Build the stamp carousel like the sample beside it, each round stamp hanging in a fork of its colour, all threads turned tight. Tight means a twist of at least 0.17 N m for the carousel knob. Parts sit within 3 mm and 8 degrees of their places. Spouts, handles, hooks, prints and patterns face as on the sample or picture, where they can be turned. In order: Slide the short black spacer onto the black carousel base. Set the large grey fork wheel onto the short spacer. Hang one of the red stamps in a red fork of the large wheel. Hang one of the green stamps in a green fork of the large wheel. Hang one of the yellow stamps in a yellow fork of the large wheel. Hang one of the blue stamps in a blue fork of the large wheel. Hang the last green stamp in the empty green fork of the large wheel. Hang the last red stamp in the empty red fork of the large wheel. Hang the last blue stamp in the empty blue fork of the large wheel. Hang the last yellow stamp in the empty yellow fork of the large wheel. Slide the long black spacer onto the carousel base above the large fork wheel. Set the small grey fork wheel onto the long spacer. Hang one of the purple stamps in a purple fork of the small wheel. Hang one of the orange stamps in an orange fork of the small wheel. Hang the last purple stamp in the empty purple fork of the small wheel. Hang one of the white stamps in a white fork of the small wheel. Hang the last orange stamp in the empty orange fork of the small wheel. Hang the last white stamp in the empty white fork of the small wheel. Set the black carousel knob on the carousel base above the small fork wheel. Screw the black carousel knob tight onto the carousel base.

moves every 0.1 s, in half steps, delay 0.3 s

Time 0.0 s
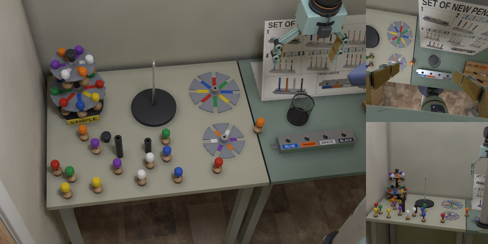C555 R612800520500600500599500515176e645625450

hold
R500506500
R500518500e500518500
R500532500e501532498
R500534500e501536496
R500520500e502522497
R500506500
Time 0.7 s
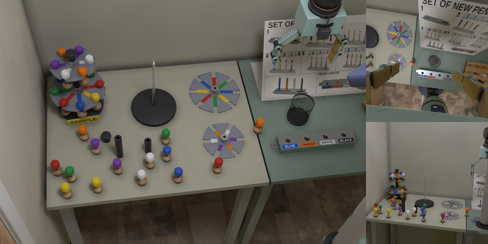C555 R612804520500600500599500515176e645629451

hold
hold
hold
hold
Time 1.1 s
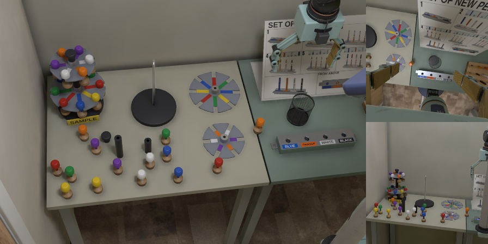C555 R612806520500600500599500515176e645632450

R490496500502500501460
R476492501502500501460
R453496501504500501460
R433508503506500499460
R412518502507500501460
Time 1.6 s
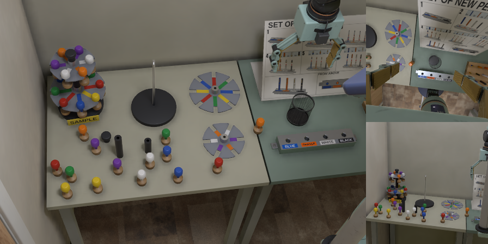C555 R612806520500600500599500515176e645631450

R398522503506500502460
R395526504508500503460
R394528505508500503460
R395530501509498505460
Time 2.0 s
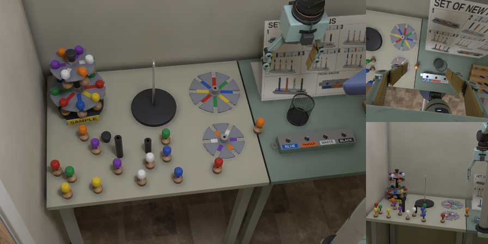C555 R596807520500600504599499515119e635634451

R393528500508498506460
R396530496508500506470
R397530492508500506500
R396532484508500506500
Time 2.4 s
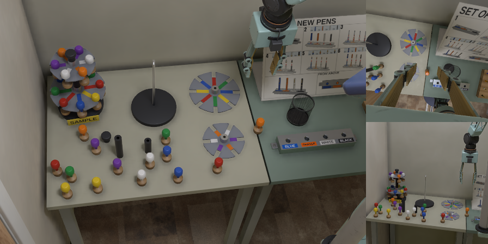C555 R575813521501600510599498515061e621640454

R398530478508500506500
R400532472509498505500
R400532465509498505500
R403532459506500505500
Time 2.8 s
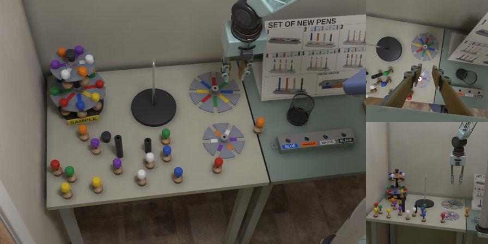C555 R553819519499599515599499515038e606646454

R405532455506500505500
R407532450506498505500
R411532442509498505500
R414530437509500505500
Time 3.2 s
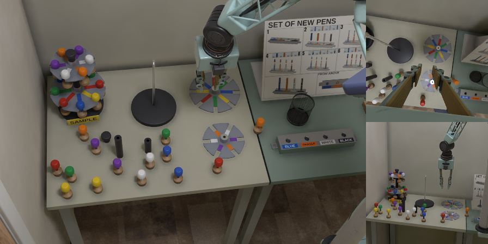C555 R535825512499598519599498515038e595650451

R417532434506500505500
R420532434506498505500
R420534434508498503500
R421538435508500503500
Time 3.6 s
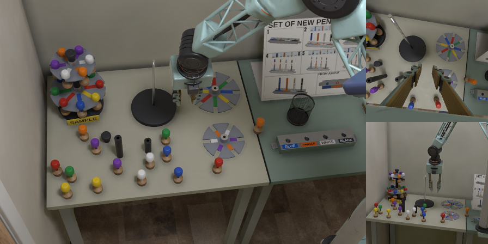C555 R516832501498597525599499515038e581656444

R424542438508500503500
R434546445506498505500
R445550454505498504500
R466542473
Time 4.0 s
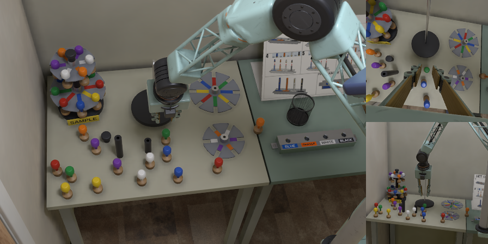C555 R498840486497595531599499515038e565666433

R483534486502500504500
R497518498
R498510499500498503500
hold
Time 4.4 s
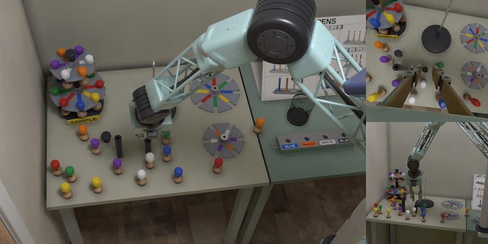C555 R488848478496594534599498515038e557672429

hold
hold
hold
R500516500
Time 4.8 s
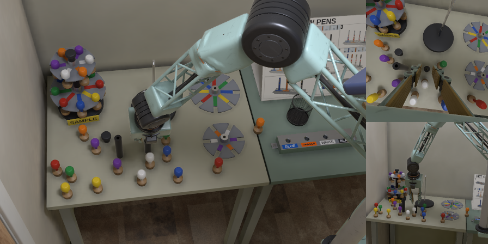C555 R487851477495594535599500516038e555674428

R500534500
R499542502
R500536500
R500520500
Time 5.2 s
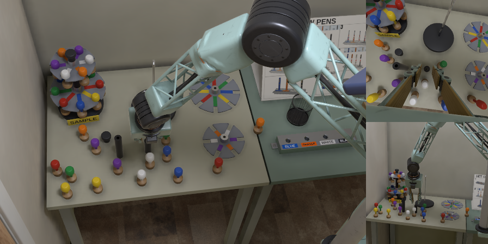C555 R488852477494594535599500516038e555674429

hold
hold
R500500500500500500483
hold
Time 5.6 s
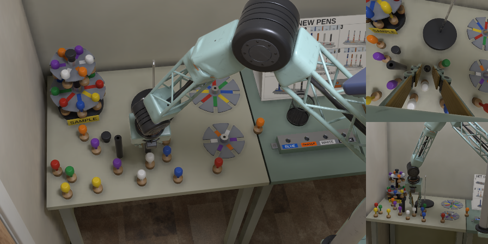C555 R487859477495594535599500516038e551679430

hold
hold
hold
R500500500500500500495
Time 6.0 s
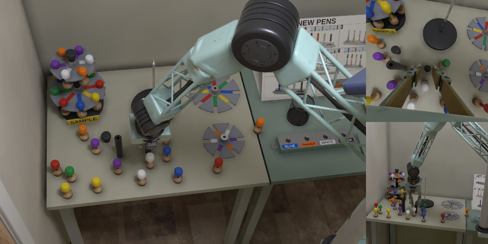C555 R487859477495594535599500516033e551679430

hold
hold
R500496500
R500482500
